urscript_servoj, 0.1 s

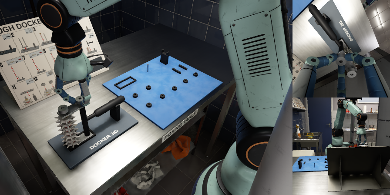R joints -21 13 100 -3 60 -89, 430 166 178, 0 0 -100, -37 93 0, 21, tips 0 -19 146, 16 9 145, -16 10 146. Torso joints 283. Base. Camera -13 423 598, 47 -60 -65, -76 -64 4
servoj([-0.3746, 0.2294, 1.7404, -0.0573, 1.0540, -1.5469])
rq_move(217)
set_thumb([0.000, -0.019, 0.146])
set_index([0.016, 0.009, 0.145])
set_middle([-0.016, 0.010, 0.146])
set_torso([0.283])
set_base([0.000, 0.000, 0.0000])

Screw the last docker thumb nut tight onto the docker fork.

servoj([-0.3756, 0.2251, 1.7469, -0.0638, 1.0479, -1.0295])
rq_move(243)
set_thumb([0.000, -0.013, 0.143])
set_index([0.009, 0.005, 0.142])
set_middle([-0.009, 0.003, 0.142])
set_base([0.000, 0.000, -0.0001])
